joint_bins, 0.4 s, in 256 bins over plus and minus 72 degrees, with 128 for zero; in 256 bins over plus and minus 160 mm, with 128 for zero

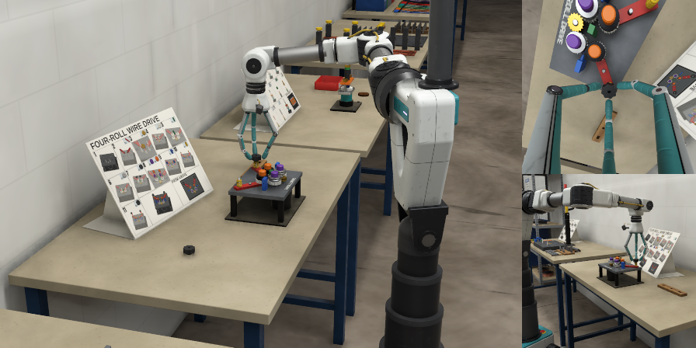R joints 75 102 -81 88 -87 83 -166, 334 -645 140, 0 0 -100, 89 -46 0, 36, tips 0 -25 199, 21 12 199, -21 12 199. Torso joints 370. Base. Camera 546 1626 927, -9 -93 -35, -99 10 -1

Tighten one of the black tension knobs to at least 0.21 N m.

127 128 129 128 128 128 141 37 128 133 129 125 126 129 132 126 129 128 128 128 128
